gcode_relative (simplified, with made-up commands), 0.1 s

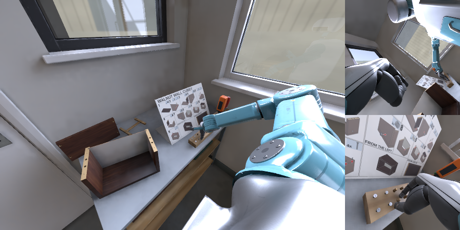R 370 -552 826, 0 0 -100, 55 -83 0, 7, tips 15 31 125, 15 62 125, 6 44 74. L 355 161 1072, 27 -81 -51, -3 52 -85, 0, tips 21 -44 80, 17 -48 124, 6 -44 74. Base. Head -44 37. Camera 133 -61 1370, 58 -56 -59, -70 -72 0

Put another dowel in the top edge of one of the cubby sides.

T1 G91 G1 X0.0 Y0.0 Z0.0 A0.0 B0.0 C0.0 S6.3
T1 M100 (thumb) 0.0 1.0 0.0
